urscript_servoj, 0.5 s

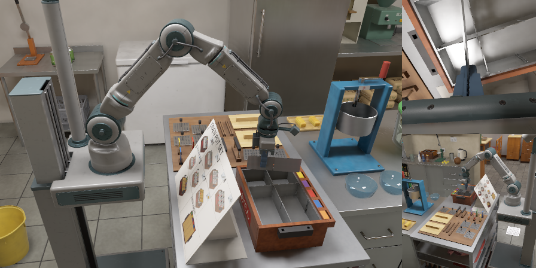R joints 7 35 -7 96 5 49 -2, 588 -118 173, 1 0 -100, -25 -97 0, 2. Torso joints 605. Base. Camera 228 -1004 859, 13 84 -52, 99 -15 1
servoj([0.1297, 0.6123, -0.1236, 1.6685, 0.0933, 0.8611, -0.0431])
rq_move(251)
set_torso([0.605])
set_base([0.000, 0.000, 0.0000])

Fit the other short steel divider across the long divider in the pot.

servoj([0.3555, 0.6941, -0.0749, 1.5389, 0.0613, 0.8993, -0.4225])
rq_move(255)
set_base([0.000, 0.000, -0.0002])
